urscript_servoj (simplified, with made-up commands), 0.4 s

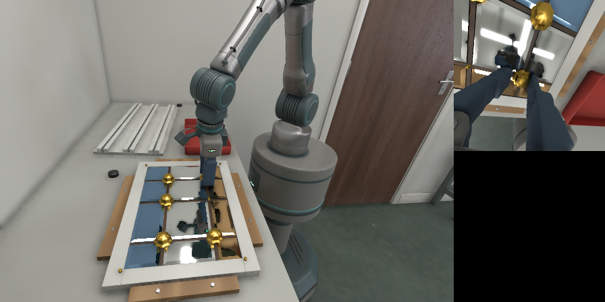R joints -40 19 116 -11 52 -135, 387 254 36, 1 -20 -98, 5 -98 20, 34. Torso joints 44. Base. Camera 440 808 405, -17 -86 -48, -99 15 8
servoj([-0.7065, 0.3400, 2.0237, -0.1976, 0.9063, -2.3535])
rq_move(159)
set_torso([0.044])
set_base([0.000, 0.000, 0.0000])

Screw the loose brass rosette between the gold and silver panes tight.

servoj([-0.7159, 0.3332, 2.0393, -0.2271, 0.8714, -2.4685])
rq_move(255)
set_base([0.000, 0.000, 0.0001])
